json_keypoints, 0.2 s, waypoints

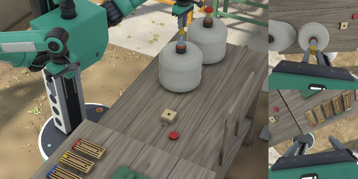R 463 -346 440, 0 0 -100, 0 -100 0, 110. L 451 375 349, 0 0 -100, 1 -100 0, 23. Camera 1512 -997 1455, -54 52 -66, 72 69 -4
{"right": {"points": [462.8, -346.3, 560.0, 462.7, -281.3, 440.0, 462.5, -411.3, 440.0]}, "left": {"points": [451.3, 375.1, 469.4, 451.5, 353.9, 349.3, 451.3, 396.7, 349.4]}}

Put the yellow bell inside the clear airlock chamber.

{"right": {"points": [462.7, -346.5, 560.0, 462.7, -281.3, 440.1, 462.4, -411.3, 439.9]}, "left": {"points": [451.5, 374.8, 449.5, 451.9, 355.8, 329.5, 451.7, 394.0, 329.5]}}
